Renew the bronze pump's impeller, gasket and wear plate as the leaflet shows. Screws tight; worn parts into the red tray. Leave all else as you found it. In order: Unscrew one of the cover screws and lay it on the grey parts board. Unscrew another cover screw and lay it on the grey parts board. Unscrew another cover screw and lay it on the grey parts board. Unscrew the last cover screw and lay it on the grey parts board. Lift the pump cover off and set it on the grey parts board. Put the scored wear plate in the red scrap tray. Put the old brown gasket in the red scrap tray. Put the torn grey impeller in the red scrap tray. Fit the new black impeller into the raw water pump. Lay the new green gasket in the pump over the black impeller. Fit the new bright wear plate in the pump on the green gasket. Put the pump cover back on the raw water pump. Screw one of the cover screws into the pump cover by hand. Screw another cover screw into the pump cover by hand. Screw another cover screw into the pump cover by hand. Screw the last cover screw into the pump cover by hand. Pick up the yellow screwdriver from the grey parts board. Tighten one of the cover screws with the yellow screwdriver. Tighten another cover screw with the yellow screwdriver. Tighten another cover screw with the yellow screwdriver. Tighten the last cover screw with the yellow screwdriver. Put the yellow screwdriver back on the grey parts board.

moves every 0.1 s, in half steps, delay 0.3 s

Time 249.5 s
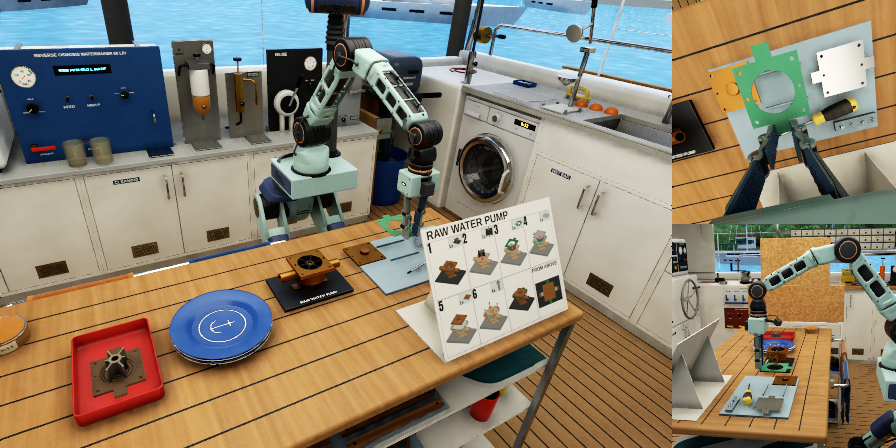C529 R554649515500600500589500546023e511546584

R403502432
R403502432
R403500432
R403500432
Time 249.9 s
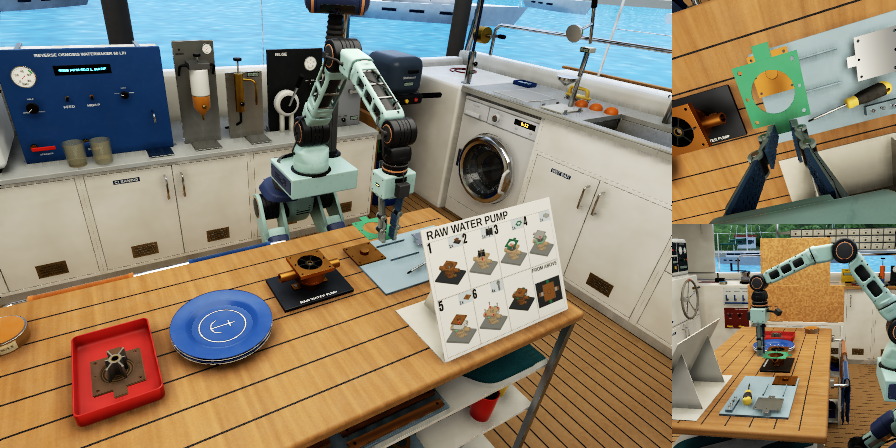C529 R534647500500600501589499546023e504548577

R406500434
R406502434
R408506436
R416514441
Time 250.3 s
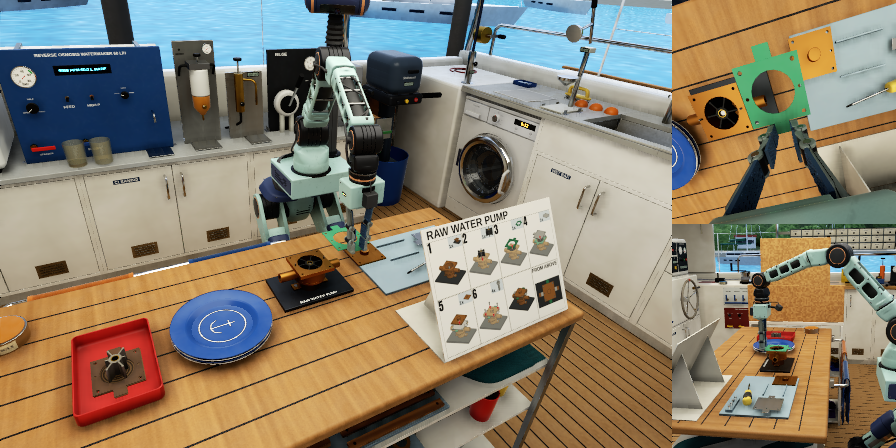C529 R513647485500600501589499546023e497553568

R441528460
R473538482
R494524494
hold
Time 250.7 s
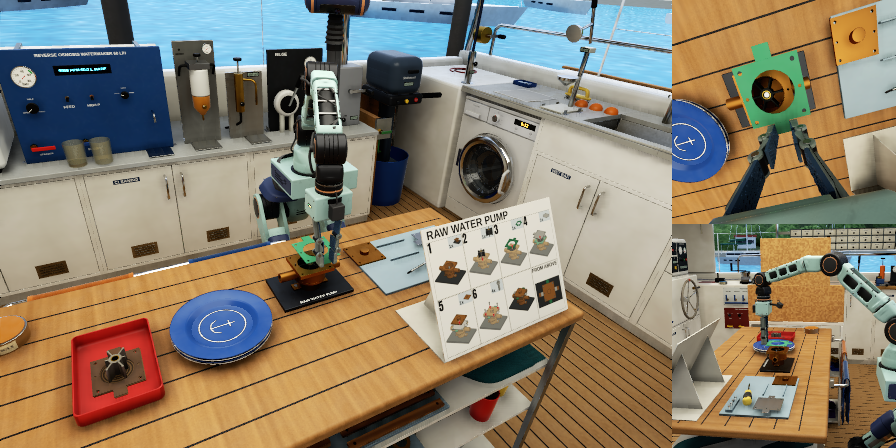C529 R496651474501600501589499546023e490562559

hold
hold
R500502500
hold
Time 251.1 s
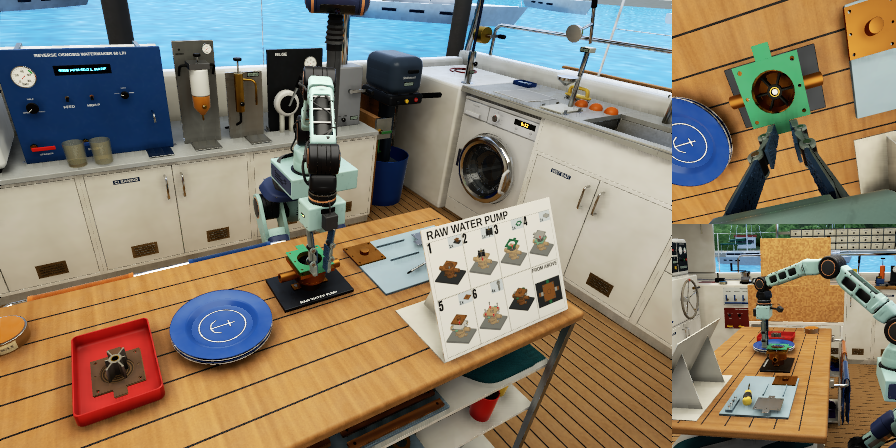C529 R495654473500600500589500546023e490563558

R500502500
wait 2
R500506500
R502512500
R502516500
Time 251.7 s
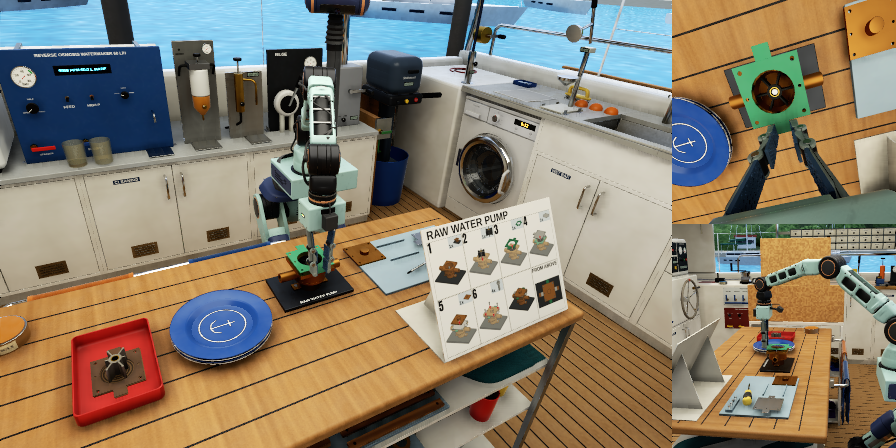C529 R495654473500600500589500546023e490563558

R500514502
hold
R500504500
hold
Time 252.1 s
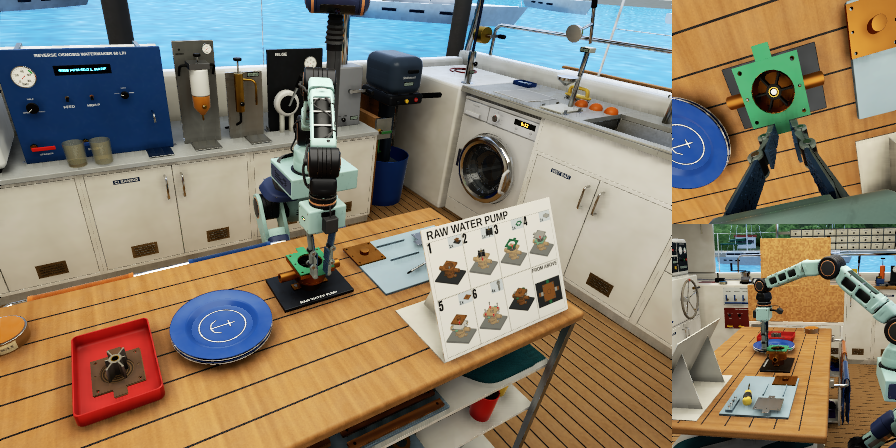C529 R495657473500600500589500546023e490564557

hold
R500504500498500500513
hold
hold
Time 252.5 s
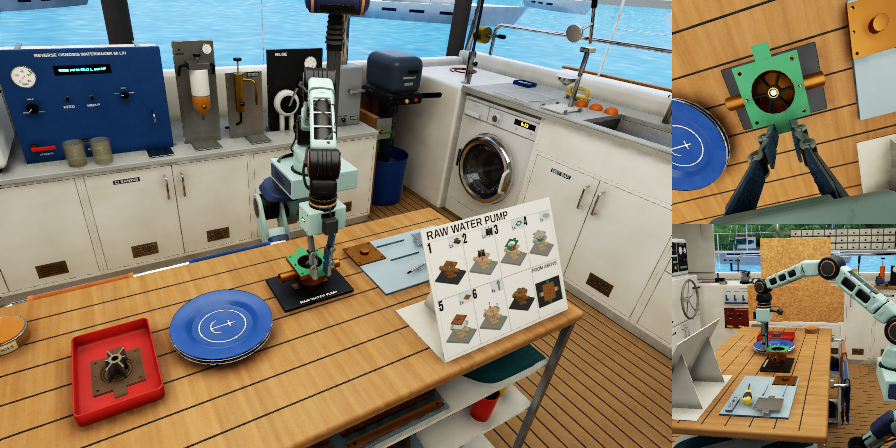C529 R495657473500600500589500546023e490564557

hold
R500492500
R500482500
R506466504500498500500
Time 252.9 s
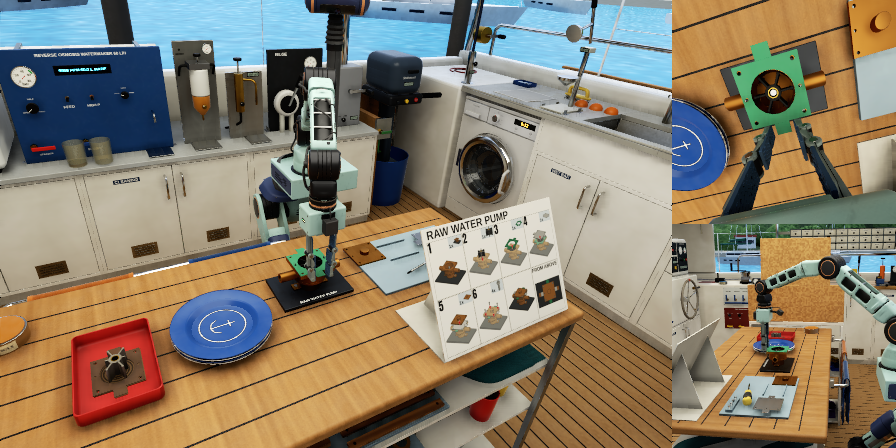C529 R495657473500600500589500546036e490563558

R515452511500492500500
R540456529500482500504
R572476553500470500500
R595494572502462502500
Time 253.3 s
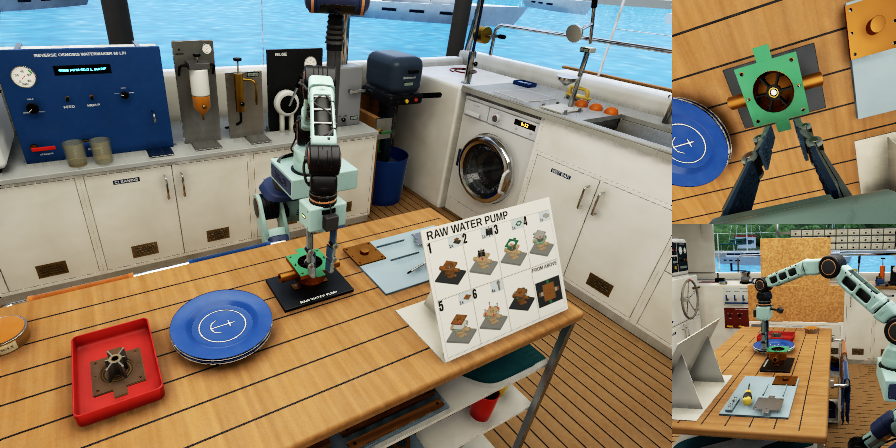C529 R496652474500600500588500547036e490561560

R597500576502458502500
R597500576500458500500
R597500578500458500500
R597500578502458500500
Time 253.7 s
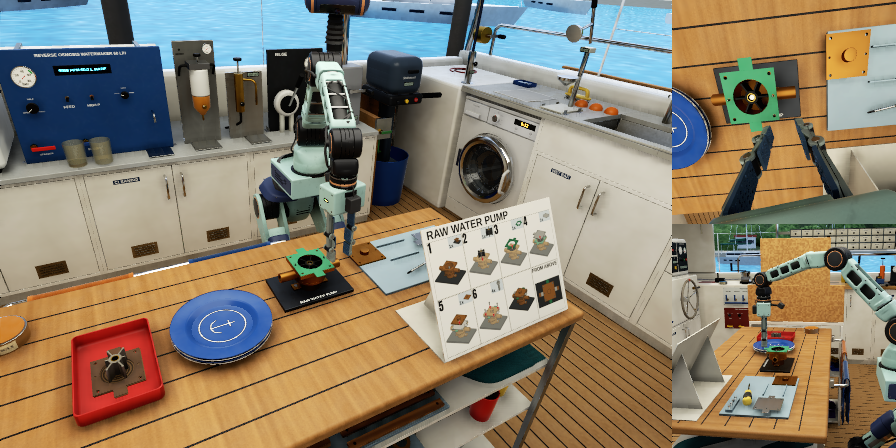C529 R512648486500600500575500566040e496552570

R597500576502458500500
R597500576502458500500
R597500578502458500500
R595500578500458500500
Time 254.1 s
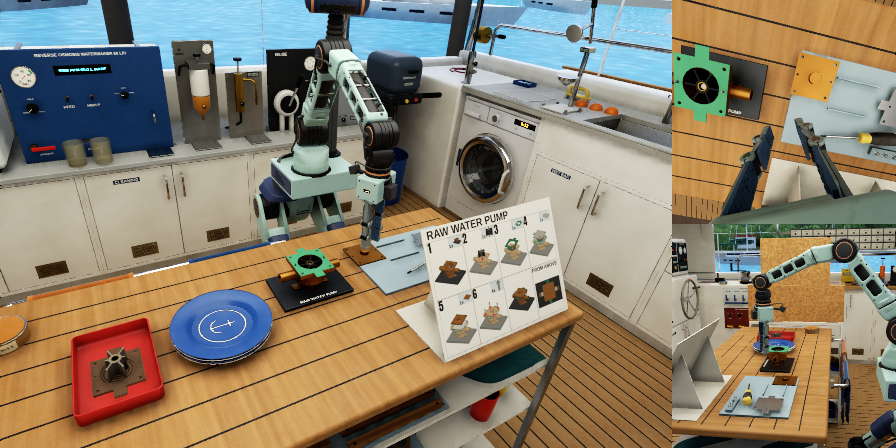C529 R532648502500600499550501587040e501546579

R597500578500458498500
R595500576502458498500
R595502576502458500500
R595500578500458500500
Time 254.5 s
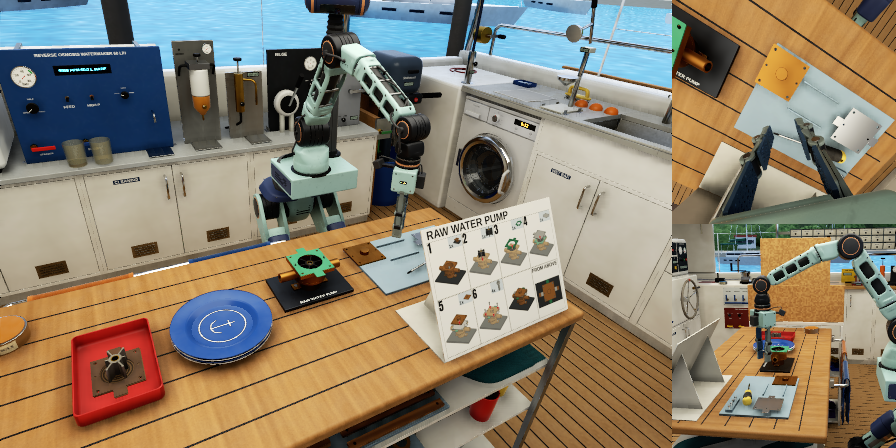C529 R553648519499600499520501598040e506543585

R595500580500458500500
R595502578502458500500
R595506578502458498500
R585522571500464498500
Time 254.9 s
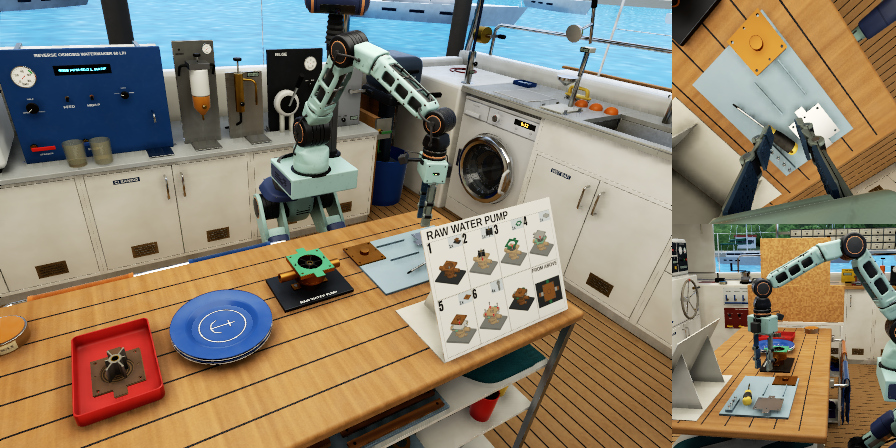C529 R574648536499600499488501599040e513544588

R568548558500470498500
R545568537500480500500
R521570517500490500500
R508562505
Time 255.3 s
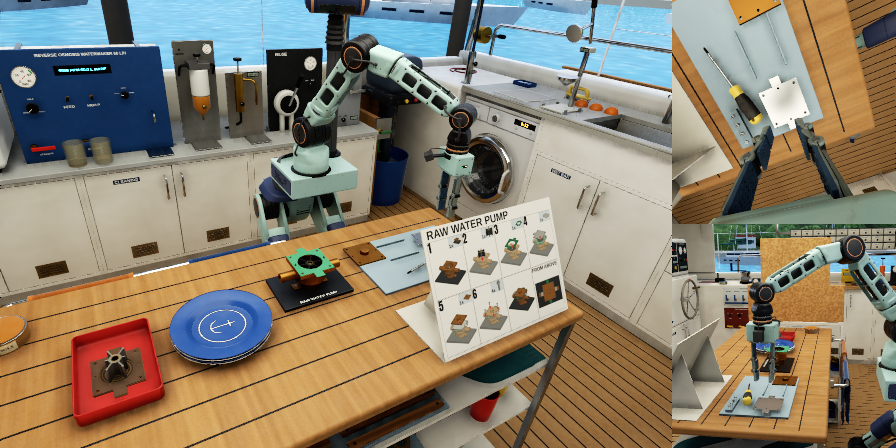C529 R593651552500600500460500592040e522549588

R500554500
R500540500500500498500
R500518500
hold
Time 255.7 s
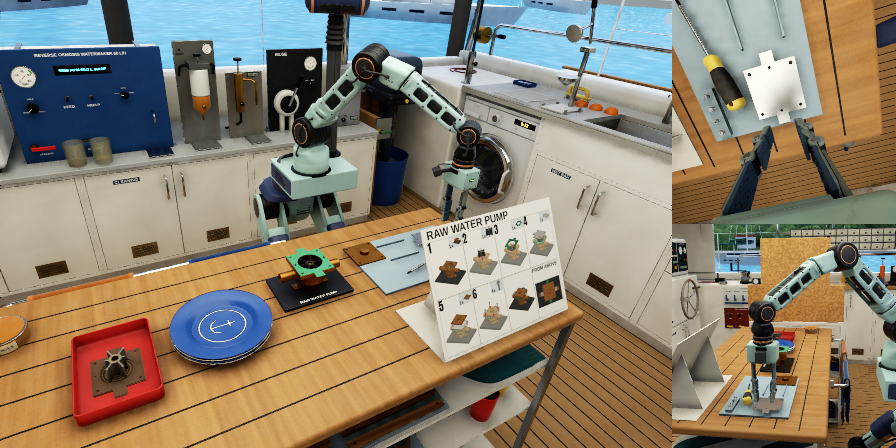C529 R598666555499600500454500589040e528554585

hold
R500500500
hold
R500502500
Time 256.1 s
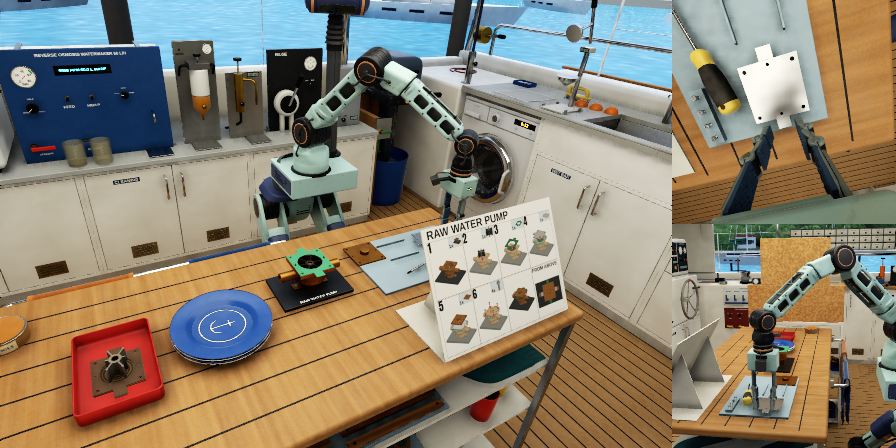C529 R598669555500600500454500589040e528554585

R498510500
R496518502
R496520502
R498518500
R498512500
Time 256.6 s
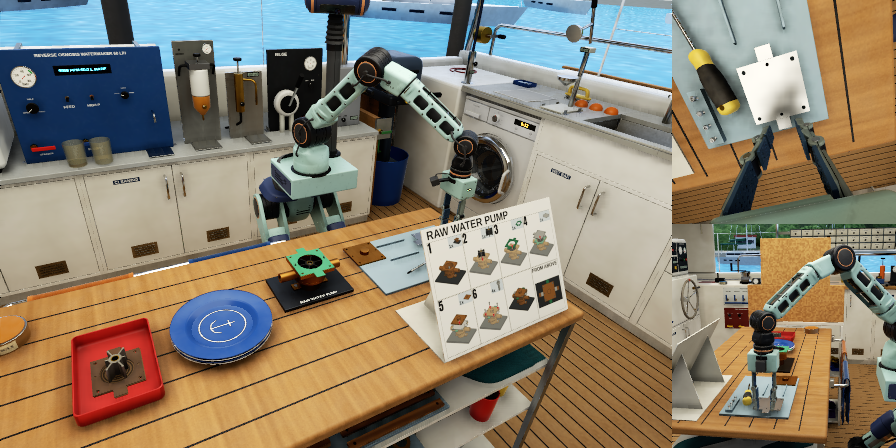C529 R597671555500600500454500589040e529555584

hold
hold
R500500500500500500460
R500500500
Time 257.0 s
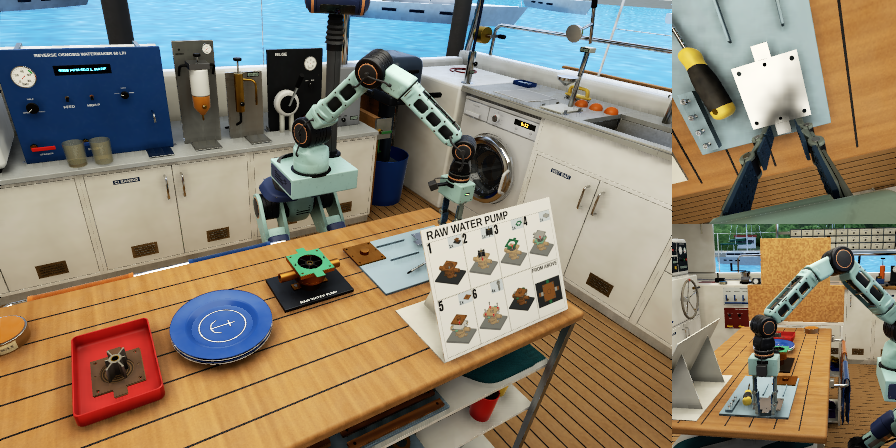C529 R597674556500600500454500589040e529556584

hold
hold
hold
hold
hold
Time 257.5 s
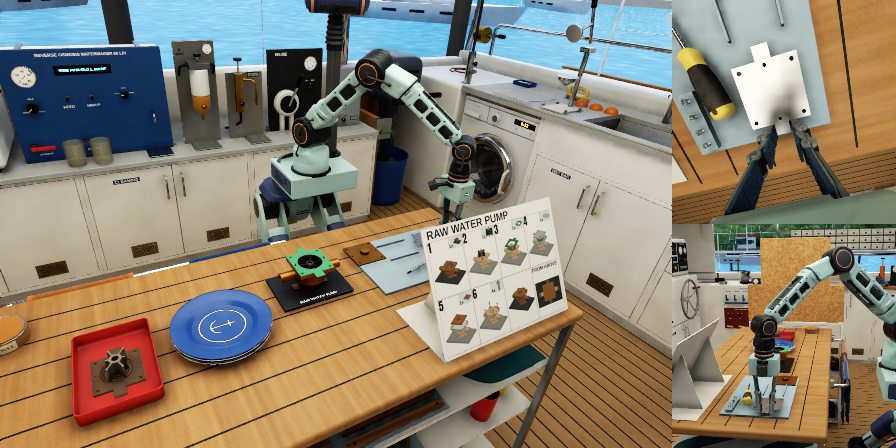C529 R597674556500600500454500589024e529556584

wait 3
R500498500
hold
hold
R500484500
R500466500
R500440500
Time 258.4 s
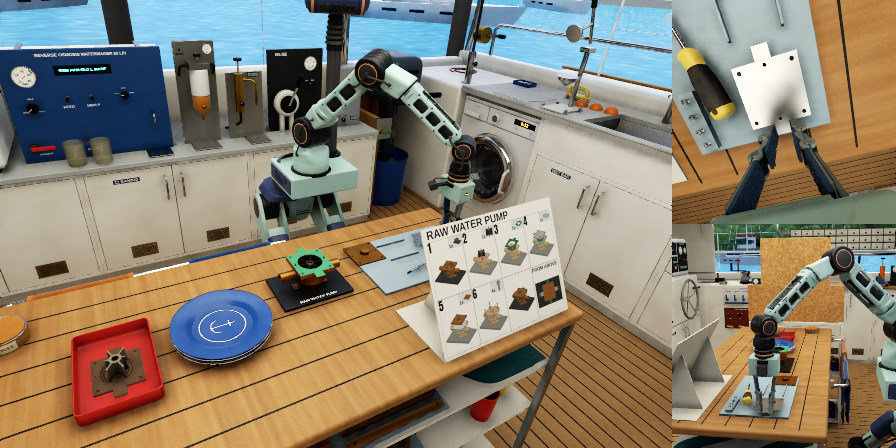C529 R597674556500600500454500589023e529556584

R496416498
R479400487
R460404475
R433436456
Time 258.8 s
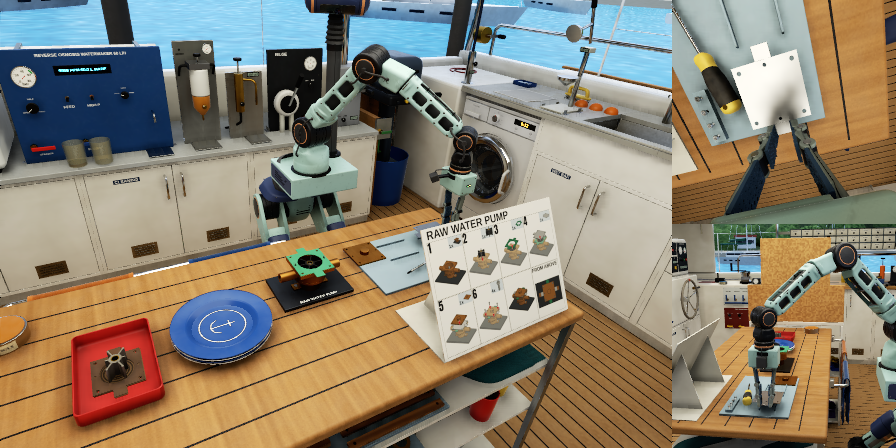C529 R597662555500600500454500589023e525551587

R408472440
R397492431
R395496431
R398500435
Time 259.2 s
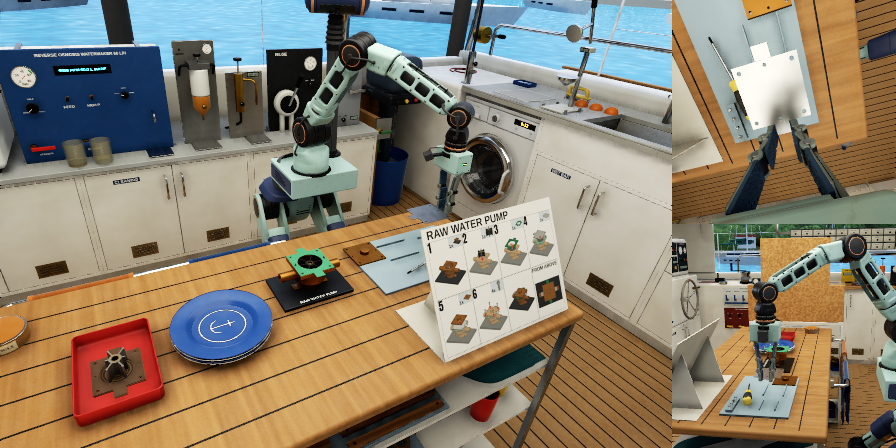C529 R583648547501600500454500589023e514544589

R395500433
R395500433
R397498433
R395498433
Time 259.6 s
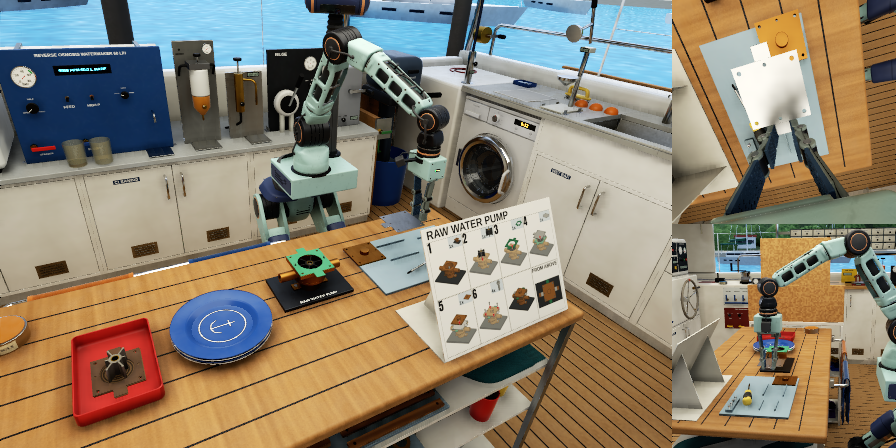C529 R561648532501600500454500589023e503541588

R395498433
R397500433
R395500431
R395500433
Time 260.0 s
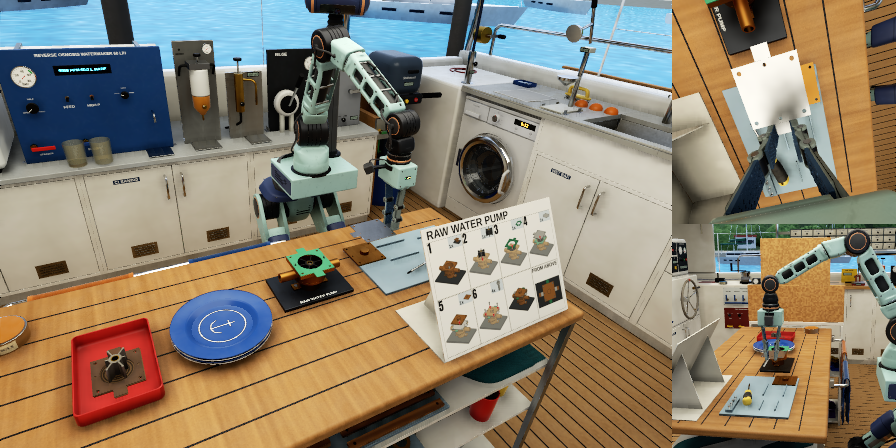C529 R538647518501600500454500589023e495541585

R398500435
R402502434
R408510440
R435526458
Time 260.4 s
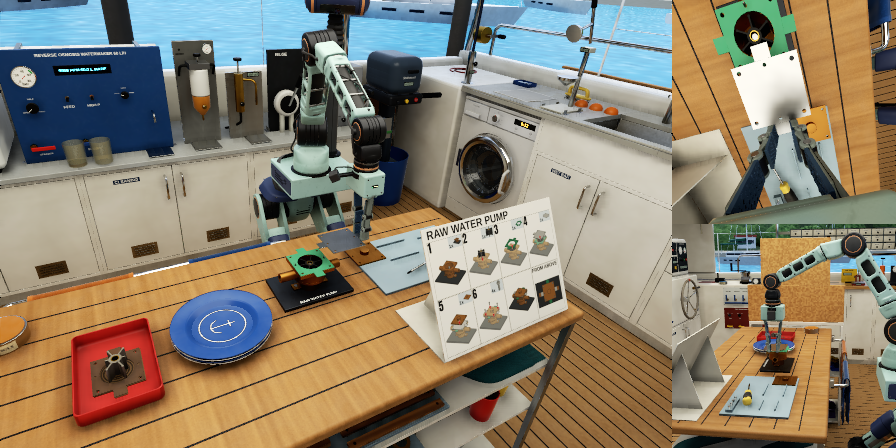C529 R516648503501600501454500589023e487544579

R469538480
R492526495
hold
hold
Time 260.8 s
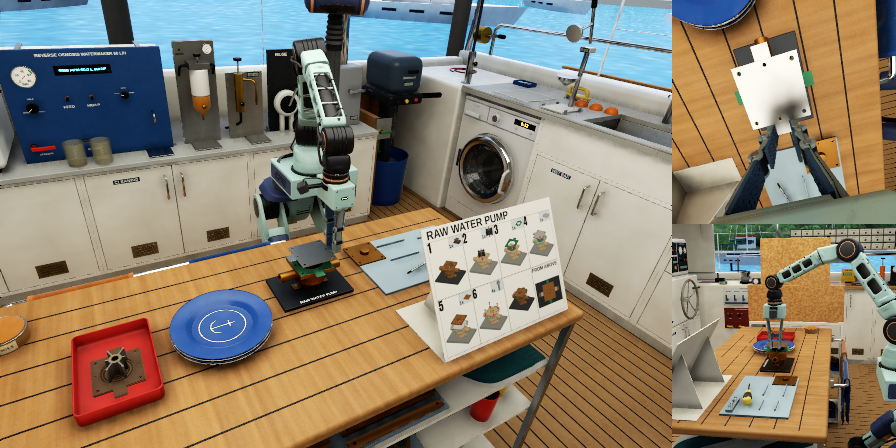C529 R502653494501600501454500589023e483548572

R502500500
hold
R500504502
R500506504
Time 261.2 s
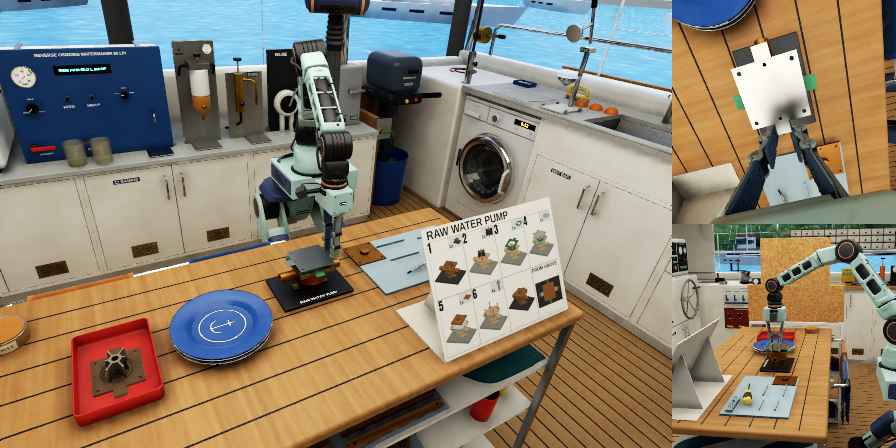C529 R501654494500600500454500589023e483549572

R500512502498502502500
R500514500
R500508500500500500500
R500502500
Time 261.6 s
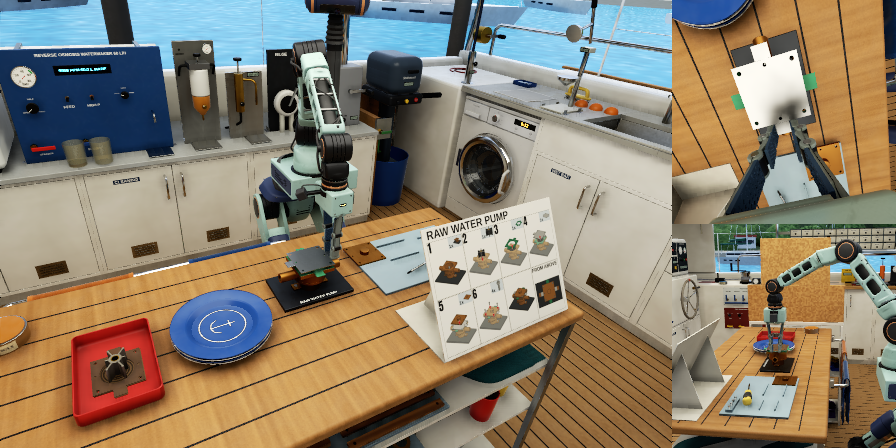C529 R501656494500600500454500589023e483549572

hold
hold
R500500500500500500513
hold
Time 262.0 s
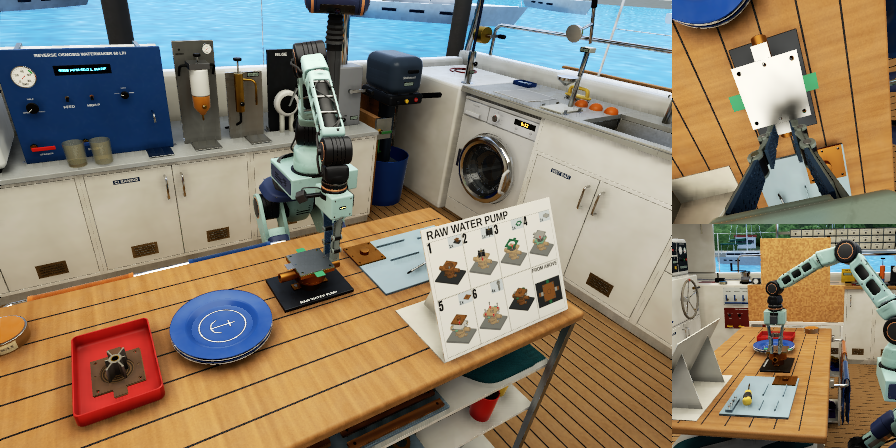C529 R501657494500600500454500589023e483549571

hold
hold
hold
hold
R500494500
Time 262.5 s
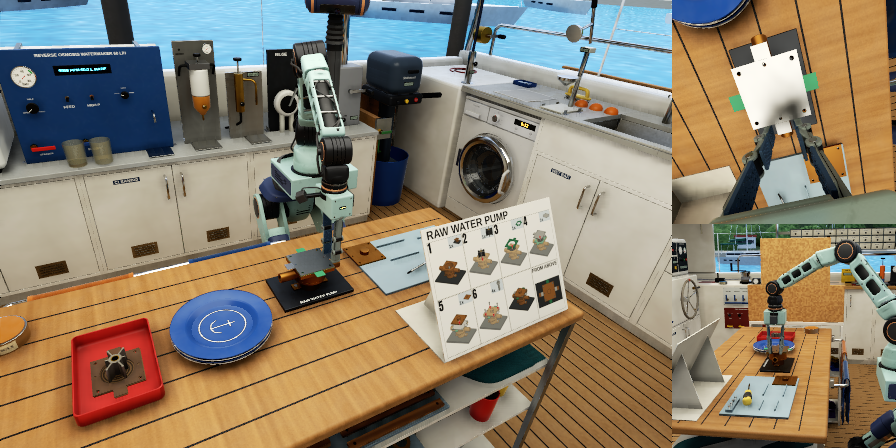C529 R501657494500600500454500589036e483549571

R500484500
R504472506
R513464513
R530470534500500500514
R552486563
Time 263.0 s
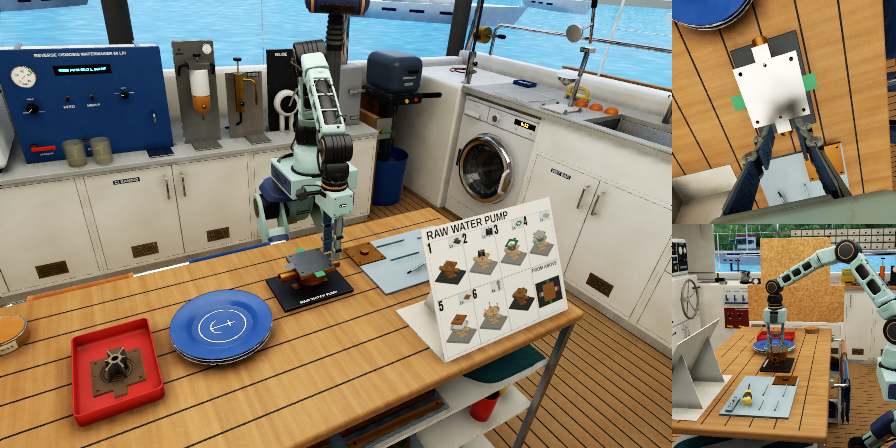C529 R502654494500600500454500589036e483548573

R567500582
R572504586500498500500
R570514584
R567532580502498500500
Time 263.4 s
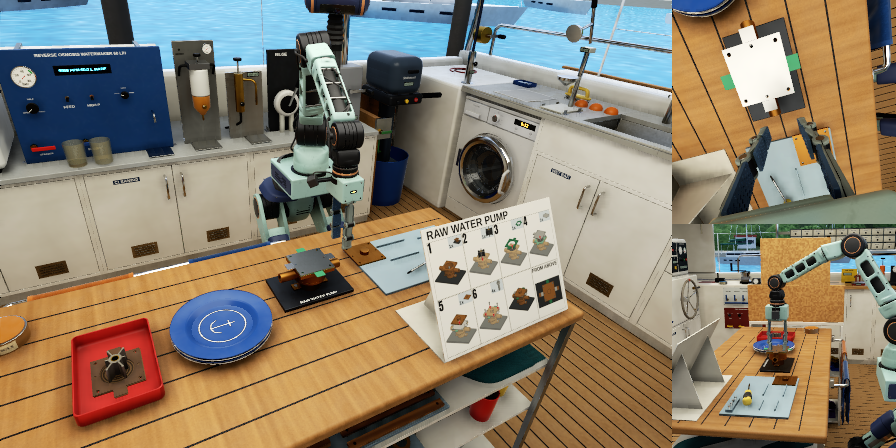C529 R512650506500600499454501589050e486542582

R552548561
R533560540
R515560519
R507554508
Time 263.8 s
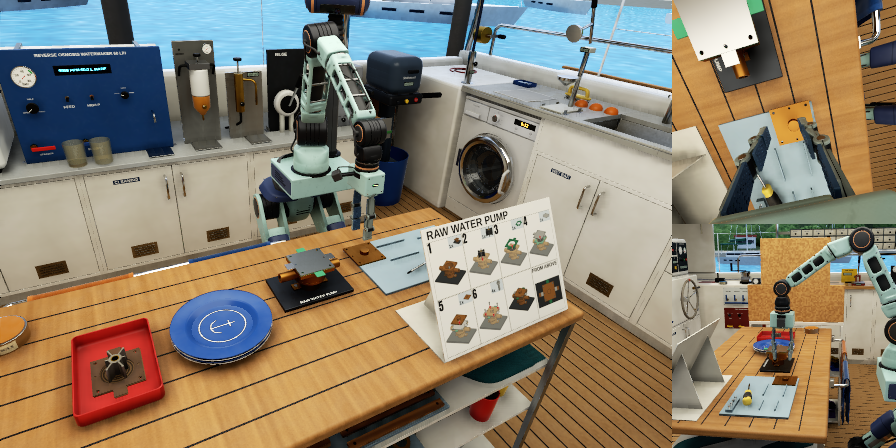C529 R525656522500600499453501588050e491539588

R502536502
hold
hold
hold
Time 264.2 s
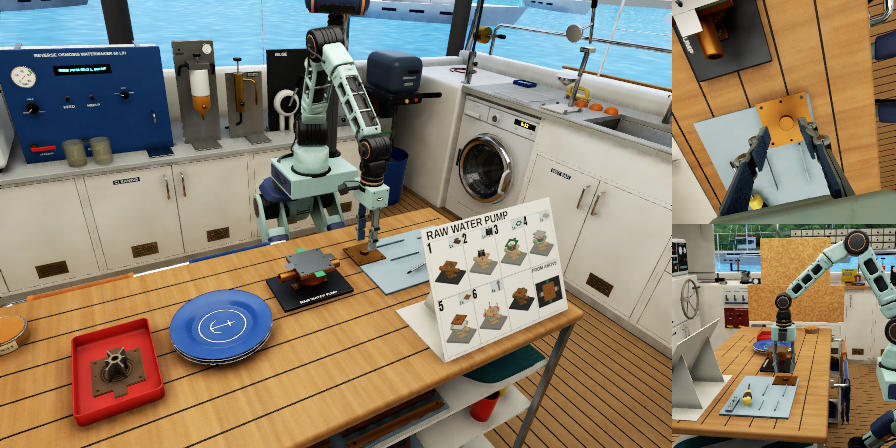C529 R528667525500600500453500588050e493541583

hold
R498512502
R498524502
R498528504
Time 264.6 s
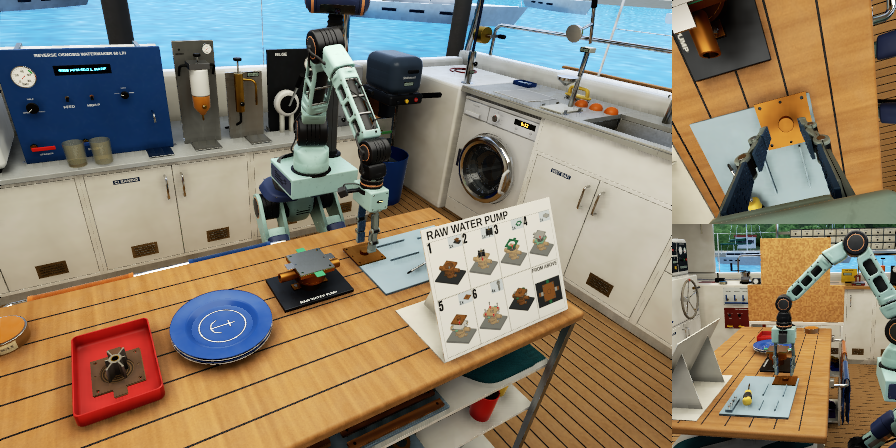C529 R528668525500600500453500588050e493541583

R500522504500502500500
R500512504
R500504500
hold
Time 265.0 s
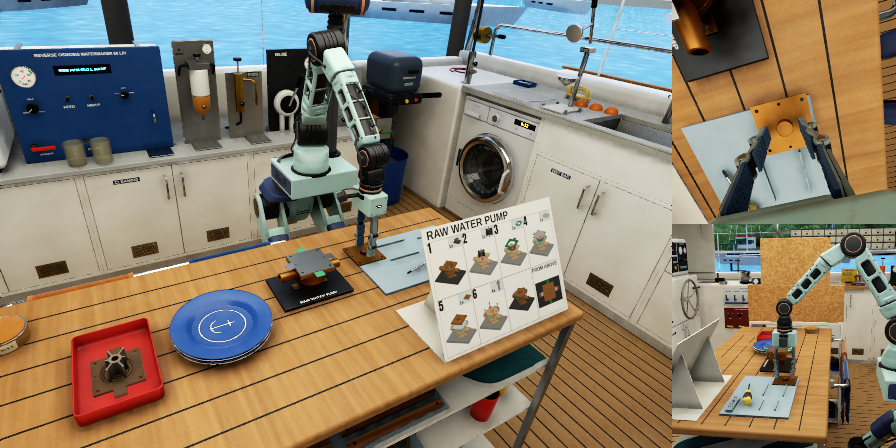C529 R527673526500600500454500589050e494543581

R500500500500500500460
R500500500500500500460
R500500500500500500460
R500500500500500500460
R500500500500500500468
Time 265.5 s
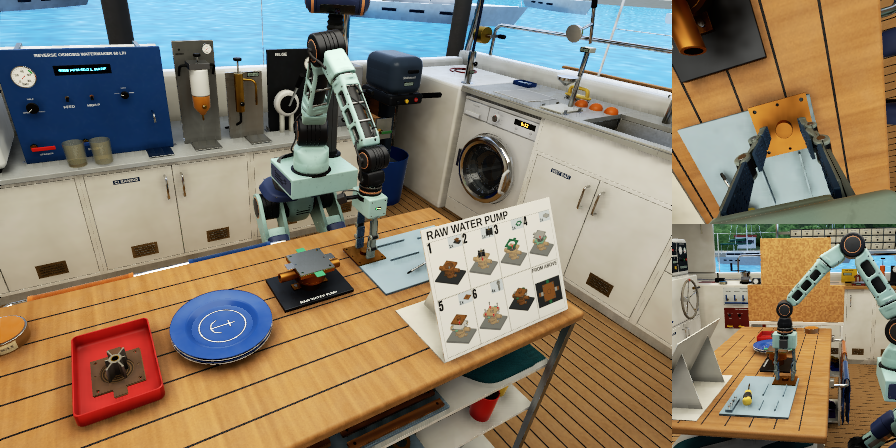C529 R527673526500600500454500589044e494543581

hold
hold
hold
R500488500
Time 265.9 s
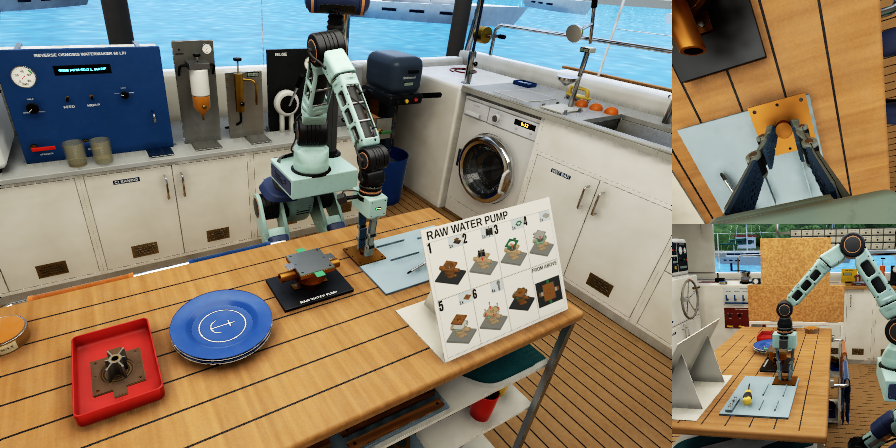C529 R527673526500600500454500589027e494543581

R500472500
R500442500
R498418498
R489398491
R478398477
R455424453
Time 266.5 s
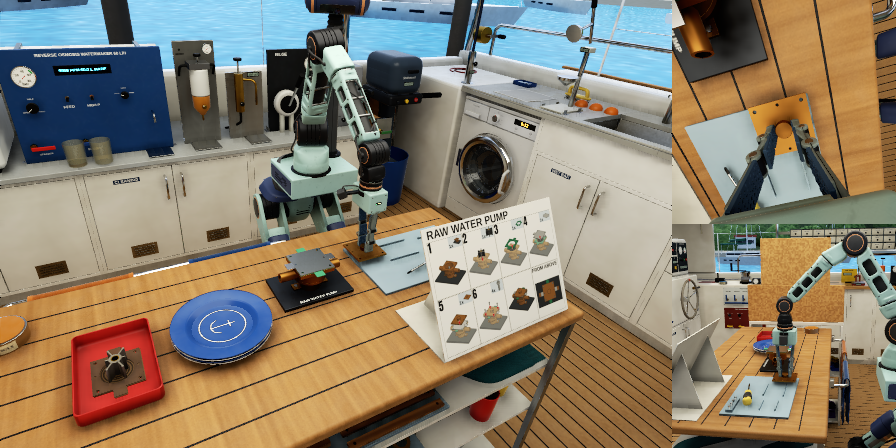C529 R527665526500600500454500589027e492539587

R431456430
R417484419
R416494417
R416498417
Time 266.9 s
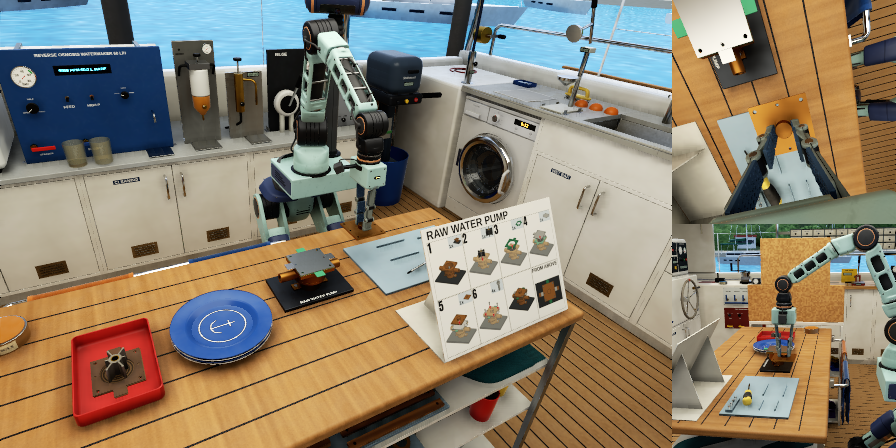C529 R520647519500600500454500589027e488538589

R414498415
R419502419
R425506425
R447522449
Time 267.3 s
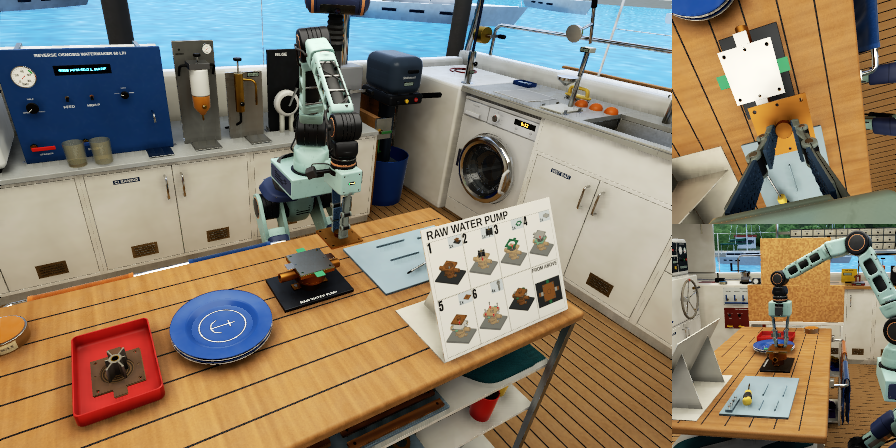C529 R502646501500600501454499589027e482544578

R474532476
R491522491
hold
hold
